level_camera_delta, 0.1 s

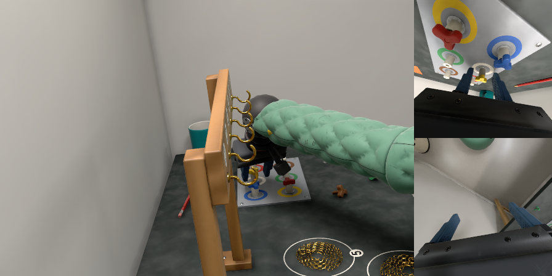R 654 233 1064, 0 100 0, -75 0 -66, 110. L 47 464 1050, -12 82 55, -98 0 -22, 42. Camera 499, -5 32 94, 99 15 0

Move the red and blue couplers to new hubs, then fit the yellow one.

R500501501500500500500 L501491495500500500500
